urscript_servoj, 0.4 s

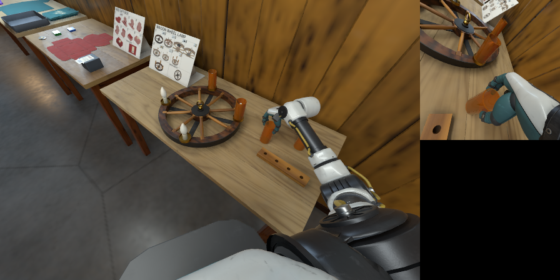R joints 13 44 86 47 -63 -6, 496 -490 900, 0 0 -100, 100 5 0, 48, tips 15 13 125, 24 76 126, 6 76 126, -10 40 66, -21 39 60. Torso joints 407. Base. Camera 67 -31 1503, 58 -21 -78, -34 -94 0
servoj([0.2310, 0.7610, 1.5007, 0.8169, -1.1028, -0.1128])
rq_move(127)
set_thumb([0.015, 0.013, 0.125])
set_index([0.024, 0.076, 0.126])
set_middle([0.006, 0.076, 0.126])
set_ring([-0.010, 0.040, 0.066])
set_little([-0.021, 0.039, 0.060])
set_torso([0.407])
set_base([0.000, 0.000, 0.0000])

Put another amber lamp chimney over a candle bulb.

servoj([0.2310, 0.7668, 1.5089, 0.8198, -1.1088, -0.1064])
rq_move(171)
set_thumb([0.016, 0.026, 0.123])
set_index([0.023, 0.071, 0.125])
set_middle([0.006, 0.071, 0.124])
set_ring([-0.010, 0.040, 0.063])
set_little([-0.021, 0.040, 0.058])
set_base([0.000, 0.000, 0.0001])
